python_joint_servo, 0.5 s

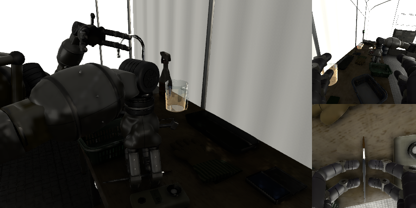R joints 99 -7 -85 66 -84 97 -55, 689 176 -2, 0 0 -100, 62 -79 0, 23, tips 29 -24 211, 29 24 210, -29 24 210, -29 -24 210. L joints 129 139 -64 133 -39 69 -104, 266 618 344, 88 -46 -12, -45 -89 8, 202, tips 29 117 235, 29 -117 234, -29 -117 234, -29 117 234. Torso joints 460. Camera 988 -354 498, -39 84 -38, 91 42 0
right.servo_j([1.732, -0.114, -1.490, 1.149, -1.458, 1.687, -0.959])
right.gripper.move(0.023)
right.move_thumb(0.029, -0.024, 0.211)
right.move_index(0.029, 0.024, 0.210)
right.move_middle(-0.029, 0.024, 0.210)
right.move_ring(-0.029, -0.024, 0.210)
left.servo_j([2.244, 2.434, -1.113, 2.321, -0.689, 1.207, -1.821])
left.gripper.move(0.202)
left.move_thumb(0.029, 0.117, 0.235)
left.move_index(0.029, -0.117, 0.234)
left.move_middle(-0.029, -0.117, 0.234)
left.move_ring(-0.029, 0.117, 0.234)
torso.move(0.460)

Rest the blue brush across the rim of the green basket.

right.servo_j([1.731, -0.115, -1.490, 1.148, -1.458, 1.688, -0.959])
right.gripper.move(0.013)
right.move_thumb(0.029, -0.019, 0.211)
right.move_index(0.029, 0.019, 0.211)
right.move_middle(-0.029, 0.019, 0.210)
right.move_ring(-0.029, -0.019, 0.210)
